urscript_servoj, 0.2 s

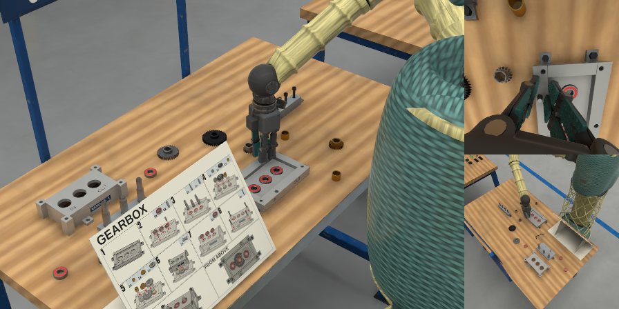R joints 105 56 46 115 84 58 -4, 626 -315 47, 0 0 -100, -88 48 0, 20. Torso joints 809. Base. Camera -147 1079 1242, 43 -68 -60, -85 -52 -2
servoj([1.8337, 0.9795, 0.8072, 2.0130, 1.4685, 1.0175, -0.0666])
rq_move(210)
set_torso([0.809])
set_base([0.000, 0.000, 0.0000])

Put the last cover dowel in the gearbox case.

servoj([1.8647, 0.9792, 0.8150, 2.0278, 1.4942, 1.0423, -0.0657])
rq_move(164)
set_base([0.000, 0.000, -0.0003])
